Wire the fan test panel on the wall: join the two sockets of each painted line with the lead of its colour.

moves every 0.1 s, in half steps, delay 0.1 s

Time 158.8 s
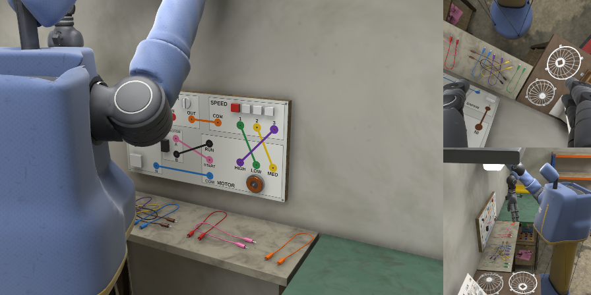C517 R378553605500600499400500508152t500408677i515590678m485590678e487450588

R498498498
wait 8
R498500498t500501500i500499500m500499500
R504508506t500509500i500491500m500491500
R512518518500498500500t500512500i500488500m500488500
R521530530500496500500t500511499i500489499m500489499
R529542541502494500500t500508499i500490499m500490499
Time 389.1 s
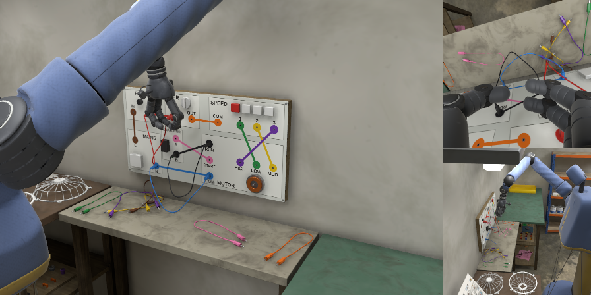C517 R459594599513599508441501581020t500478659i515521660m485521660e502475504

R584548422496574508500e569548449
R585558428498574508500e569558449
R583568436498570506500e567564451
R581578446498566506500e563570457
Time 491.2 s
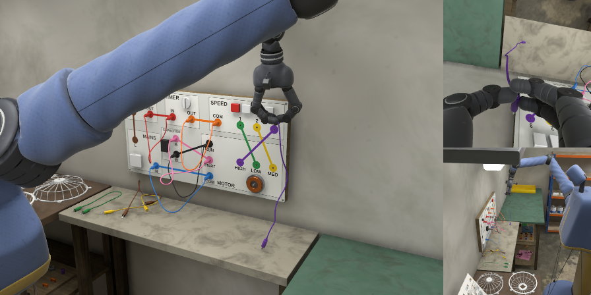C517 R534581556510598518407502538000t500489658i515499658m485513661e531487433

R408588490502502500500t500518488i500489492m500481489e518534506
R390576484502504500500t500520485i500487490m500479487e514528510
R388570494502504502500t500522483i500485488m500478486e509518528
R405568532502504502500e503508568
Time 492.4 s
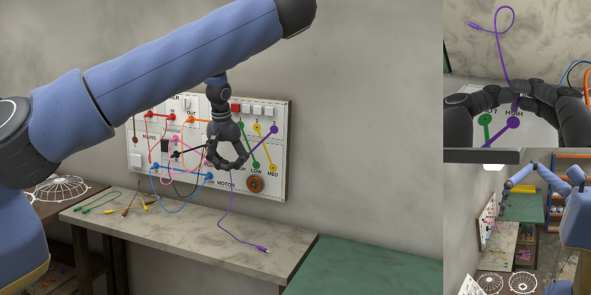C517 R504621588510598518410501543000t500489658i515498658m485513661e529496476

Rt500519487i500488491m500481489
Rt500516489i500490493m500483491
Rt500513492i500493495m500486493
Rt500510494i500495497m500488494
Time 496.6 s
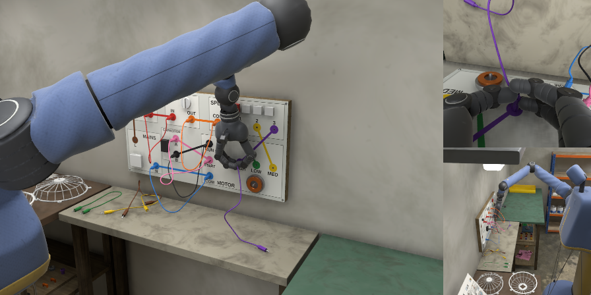C517 R510624599510598518409502541000t500489658i515498658m485513661e529502485

hold
R498494504t500521484m500478487
R496496500t500515489i500494494m500484491e500498498
R496496498t500500497i500510500m500497496
Rt500490500i500517501m500507499
Rt500488501i500523503m500508500
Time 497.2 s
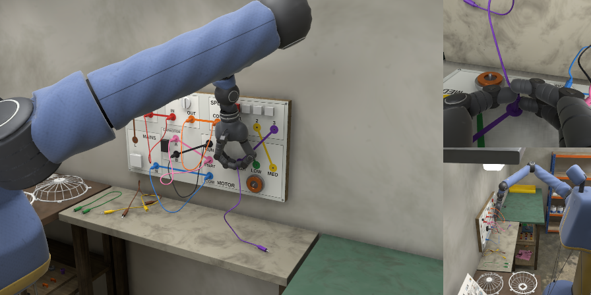C517 R510624599510598519409502541000t500488657i515502657m485514660e529501485

R496492498t500489503i500521504m500508501
R490482488t500496501m500504500
R483474472i500503501m500501500
R473472453i500498500
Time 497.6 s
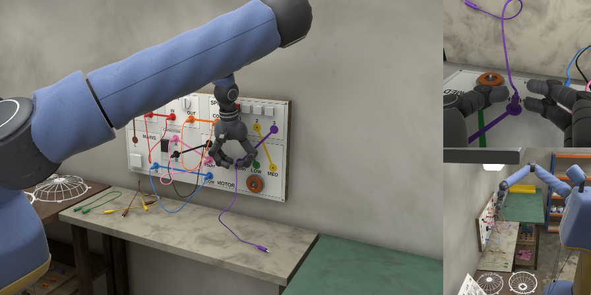C517 R509622597510598518409502541023t500477659i515524660m485521660e529501484

R463476437t500501500e511490454
R469472429498500502500i500498500e509486450
R479464430494498504500
R497452430488498506500
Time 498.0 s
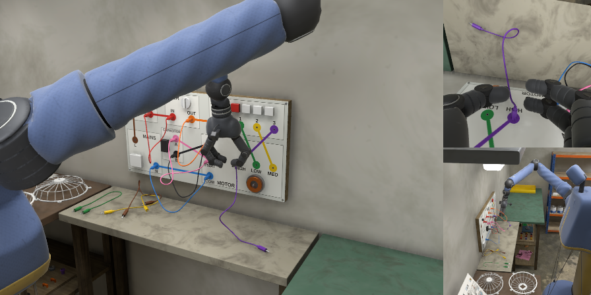C517 R503615581509598517408501540020t500478659i515521660m485521660e531496470

R515450428484498508500
R533480433482496510500e509498458
R545516439480496510500e510512478
R541534459482498508500e510520496
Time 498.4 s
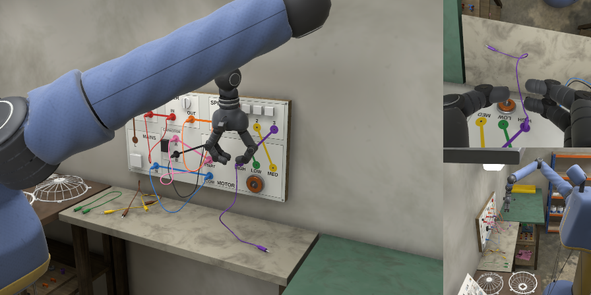C517 R508610567503600507407500538020t500478659i515521660m485521660e532495461

R526532481488498506500e506518508
R510518492
hold
hold
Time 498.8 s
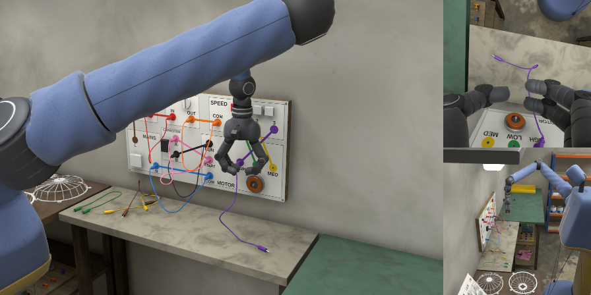C517 R513616563499600500407499537020t500478659i515521660m485521660e534498461

hold
hold
hold
hold
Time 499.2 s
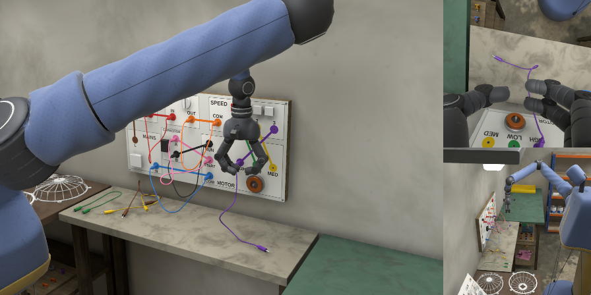C517 R513616563500600500407500537020t500478659i515521660m485521660e534497461

hold
R502502492500514500500
R510510482500530500500
R517520472500546500500
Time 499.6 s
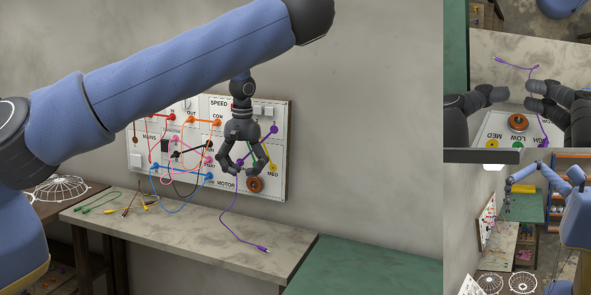C517 R514617562500600500410500544020t500478659i515521660m485521660e534498461

R523528466500562500500e519532470
R529536459500578500500e519538464
R533542455500592500500e521546458
R533548461500598500500e521550466
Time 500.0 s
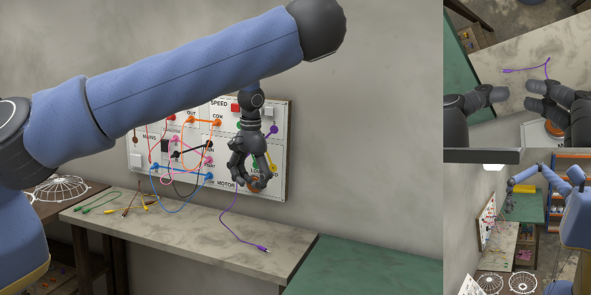C517 R520624554499600500444500583020t500478659i515521660m485521660e538504454

R531554471500598498500e520552474
R524562482500596498500e516550490
R520564490500594500500e514548496
R516558496502584500500e512546498
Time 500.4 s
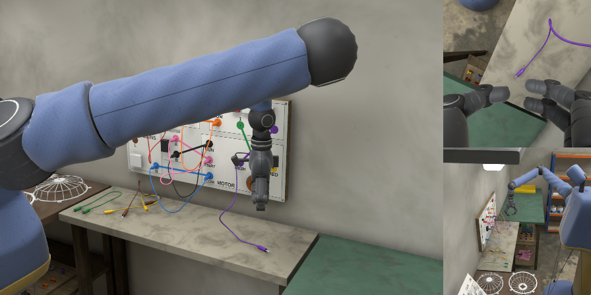C517 R527638549499600499516501599020t500478659i515521660m485521660e542515448

R512548498502570498500e510540500
R508534498502552498500e506528504
R504522500500536498500
R500510500500518500500
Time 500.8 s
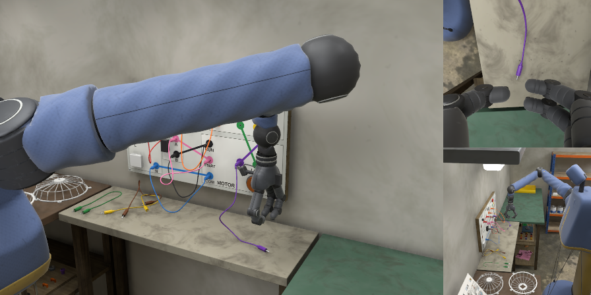C517 R530648548500600500560501580020t500478659i515521660m485521660e544522449

hold
hold
hold
hold
R494510504
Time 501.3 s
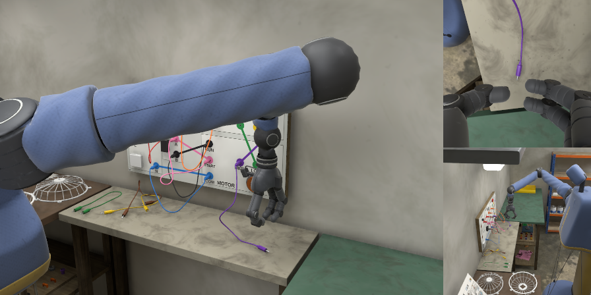C517 R531649549499600500564501577020t500478659i515521660m485521660e544523449

R490526508
R486544512502500498500
R484556516e506552524
R482564518e505556528
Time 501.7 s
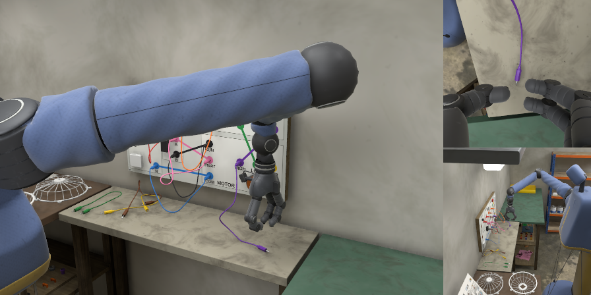C517 R529655550500600500564500577020t500478659i515521660m485521660e544526452

R484566516e503546528
R488554510
R492542504
R494528502
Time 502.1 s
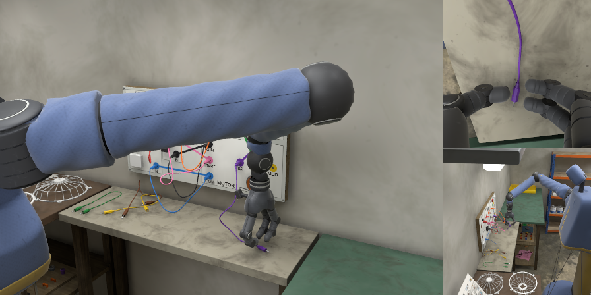C517 R526670554500600500564500577020t500478659i515521660m485521660e545536458

R496520498e502526502
R498508498e502522498
R498502498
hold
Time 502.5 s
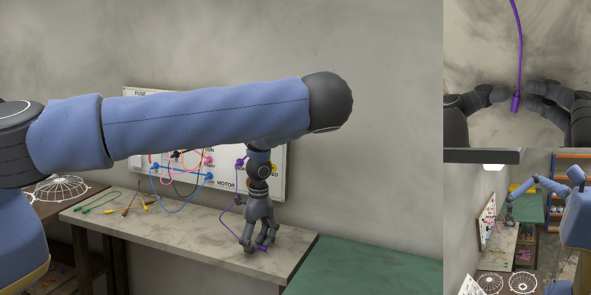C517 R526674554500600500564500577020t500478658i515521660m485521660e545540459

hold
Rt500504500i500495500m500495500
hold
hold
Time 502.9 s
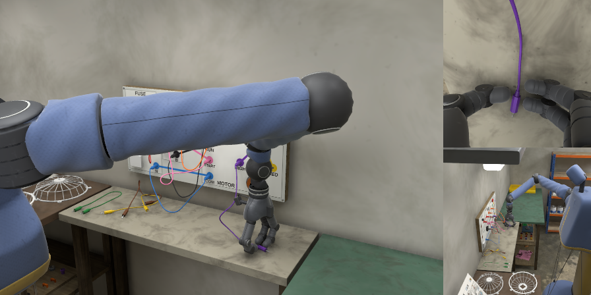C517 R526674554500600501564500577016t500480658i515518660m485519660e545540459

Rt500503501i500496501m500496501
Ri500496501m500496501
Rt500502501i500496501m500496501
Rt500503500i500495500m500495500
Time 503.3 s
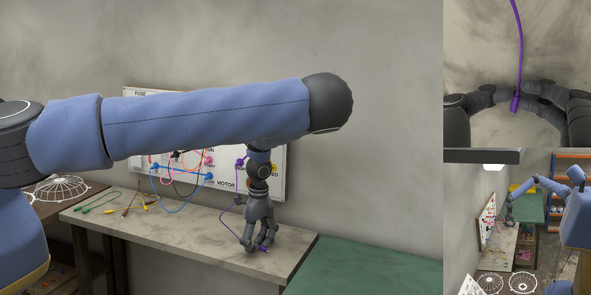C517 R526674554500600501564499577007t500483658i515513660m485514660e545540459

Rt500499500i500495500m500501500
Ri500495500m500501500
Ri500495500
Ri500495500
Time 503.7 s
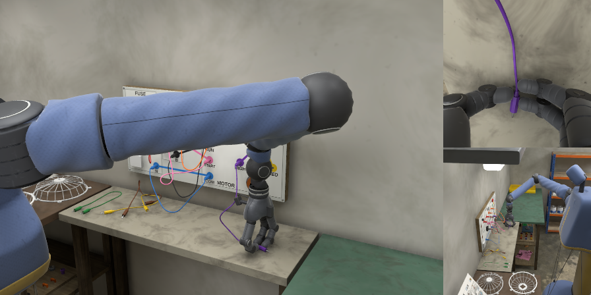C517 R526674554500600501564499577006t500483658i515509660m485513660e545540459

hold
Ri500495501
Rt500505499i500497499m500497499
Rt500514493i500491494m500489495
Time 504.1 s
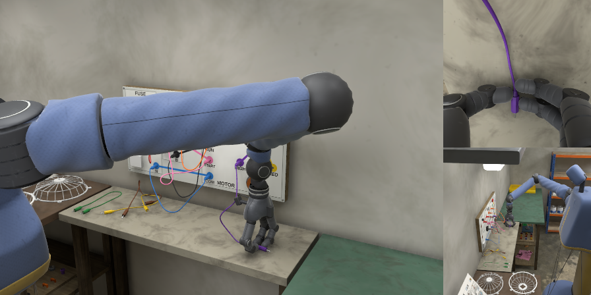C517 R526674554500600501564499577004t500483658i515505660m485514660e545540459

Rt500522486i500485489m500482490
R496492498t500523485i500483488m500480488
R496476498i500483489
R498450500498496500500t500520487i500485490m500480490
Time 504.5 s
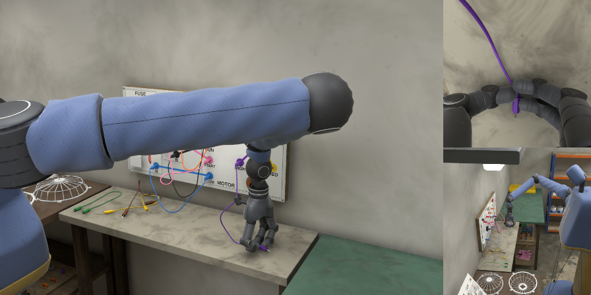C517 R526673554500600501564500577000t500487657i515503658m485513659e545540459

R498426502496488500500t500517489i500487492m500482491
R496404506494474500500t500514492i500489494m500484493e492452510
R496386510490456500500t500513492i500490494m500485493e486434524
R496374516484436500500t500516490i500488492m500483491e479424542
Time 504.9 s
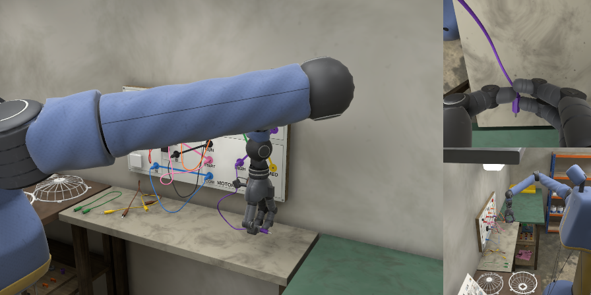C517 R526656555500600498552502586000t500487658i515503659m485513660e545533458

R496370518480420498500t500519488i500486491m500481490e471418557
R494372520478414494500t500521486i500484489m500479488e465412561
R492376518480416490500t500523484i500482488m500478487e461412555
R494376516482416488500m500477487e453400545
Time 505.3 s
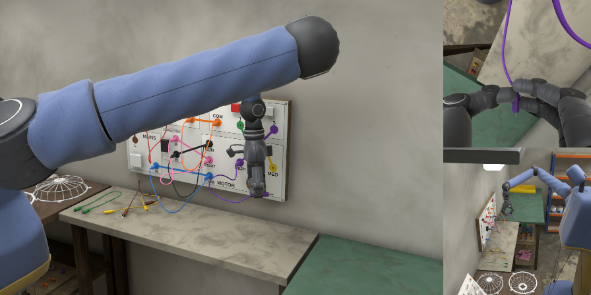C517 R526629558508599487495513599000t500487658i515502659m485513660e539514467

R494376514484414486500e447390529
R494374516486414484500i500482487e446392513
R496374520488412482500e454406493
R500388526492418482500t500523483m500477486e462424483
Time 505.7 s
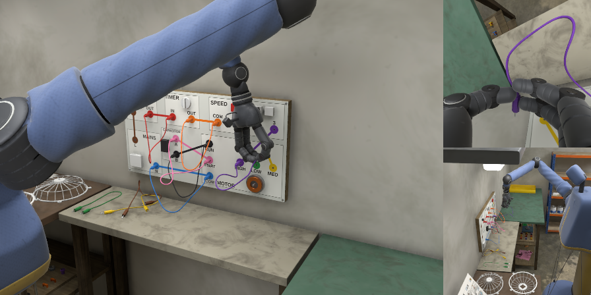C517 R526602562527596490438526574000t500488658i515502659m485513661e528491471

R513422540496436484500e460434493
R523456550498458490500e468458511
R521482548498478494500e486488522
R515500534e498506522
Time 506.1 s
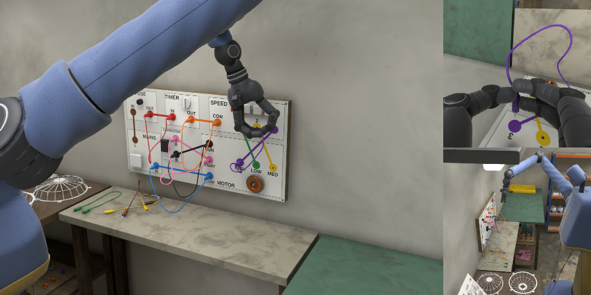C517 R529588572538592501415534541000t500488658i515502659m485513661e519476470

R506504516
R498498502t500520486i500485489m500480488
Rt500517489i500487492m500482491
Rt500514492i500490494m500485493
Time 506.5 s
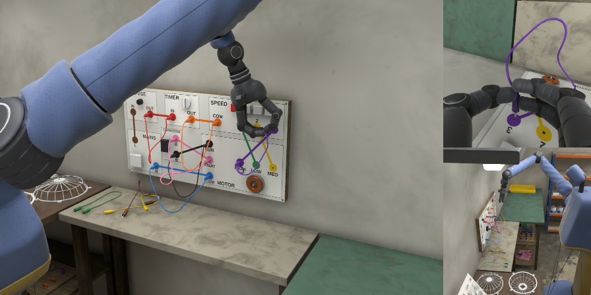C517 R531589575539592502415535540000t500487658i515502659m485513661e518476473

Rt500511494i500492495m500487494
hold
R498500500
hold
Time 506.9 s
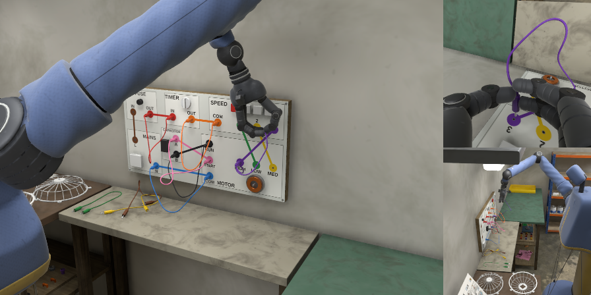C517 R531589575539592502415535540000t500487659i515502660m485513661e518476473

R496496500
R496496500
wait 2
R500500506504502500500
R506506514508506498500
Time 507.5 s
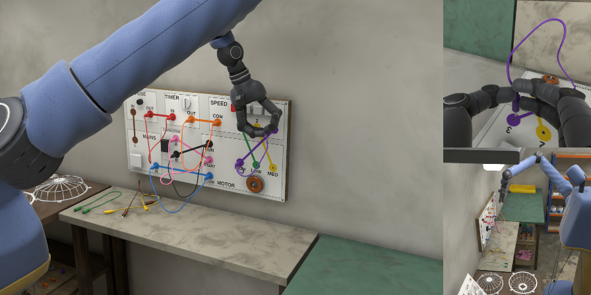C517 R531589575539592502415535540000t500487659i515502660m485513661e518476473

R510510518510508496500
R512512524512510496500
R510512520510508496500
R506508512
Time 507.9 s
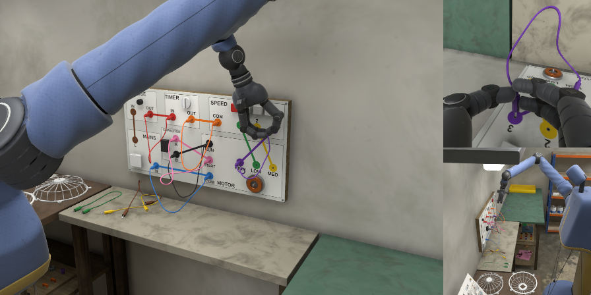C517 R534591580541591506418533547000t500487659i515502660m485513661e520479475

R504502508
R504500506
R502500506
R502500506
